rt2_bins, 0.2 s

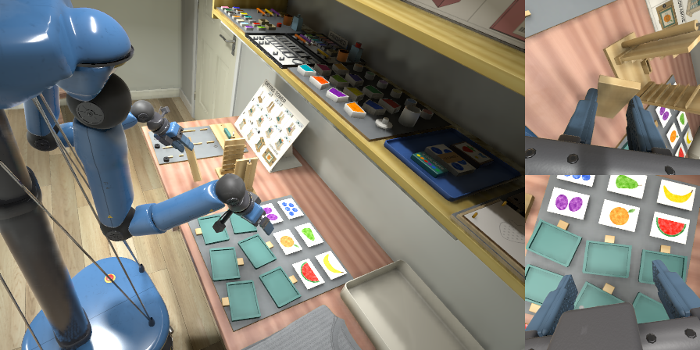R 420 -380 209, 53 0 -85, 19 -98 12, 94. L 439 85 172, 64 -20 -75, 43 -71 56, 37. Base. Camera -80 -832 954, 56 53 -64, 77 -62 17

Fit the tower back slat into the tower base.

0 128 128 128 128 128 128 0 129 113 133 149 122 106 182 128 128 128
